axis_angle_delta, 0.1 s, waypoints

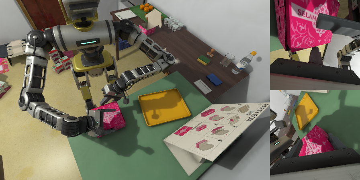R 478 17 929, -11 78 -62, 82 -28 -50, 88. L 362 -10 923, 6 -70 -71, 5 -71 71, 0. Base. Camera 735 -4 1570, -51 25 -82, 34 94 7

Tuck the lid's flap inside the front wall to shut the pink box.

right position: -0.1 0.0 0.0; rotation: -0.19 0.38 -0.91 0.4; gripper: 8.8
left position: 0.6 0.1 0.4; rotation: 0.07 -1.00 -0.02 3.3; gripper: 0.0
base: 0.0 0.0 0.0
